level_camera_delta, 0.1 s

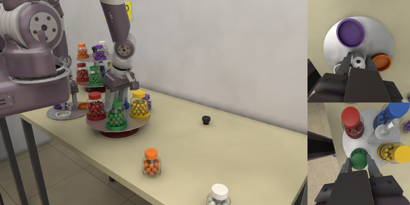R -145 344 849, -25 94 24, 68 -1 74, 46. L -408 474 1119, 0 100 1, 88 -1 48, 44. Base. Camera 493, -1 38 93, 100 2 0

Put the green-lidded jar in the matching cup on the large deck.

R500503500500500499511 L500500500500500500460 B500500500
